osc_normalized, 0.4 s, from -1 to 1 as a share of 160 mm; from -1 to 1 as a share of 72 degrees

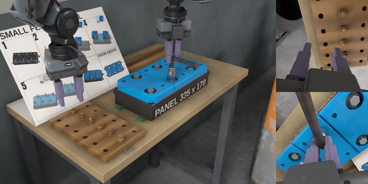R 119 -19 145, 1 1 -100, 58 81 1, 13. L 205 315 112, 0 0 -100, -34 -94 0, 40. Base. Camera -400 700 511, 60 -64 -48, -74 -68 -1

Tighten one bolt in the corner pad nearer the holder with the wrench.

[-0.038, 0.430, 0.026, 0.093, -0.045, 0.133, 1.00, 0.000, 0.000, 0.000, 0.000, 0.000, 0.000, 0.15, 0.000, 0.000, 0.000]
